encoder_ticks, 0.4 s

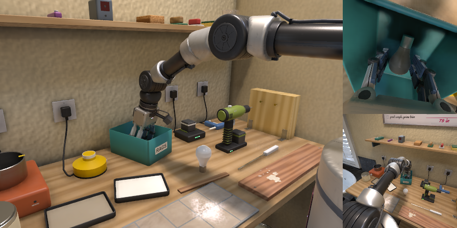R joints -8 79 41 4 44 -17, 744 111 29, 26 8 -96, -38 93 -2, 61. Torso joints 11. Camera 2 511 404, 77 -57 -29, -59 -81 0
1959,2952,2517,2092,2548,1856,61,11

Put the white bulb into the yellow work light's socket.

1958,2935,2538,2092,2544,1856,61,11
